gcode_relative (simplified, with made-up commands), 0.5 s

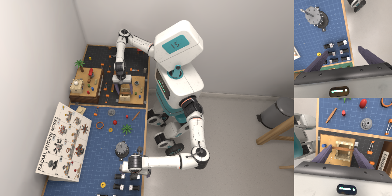R 353 -170 97, -5 15 -99, 91 -41 -11, 91. L 480 421 168, 0 0 -100, -88 47 0, 128. Base. Camera 538 615 1314, -23 -48 -85, -93 37 4

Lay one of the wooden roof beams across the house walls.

T1 G91 G1 X0.2 Y0.2 Z-8.3 A0.0 B0.0 C0.3 S80.8
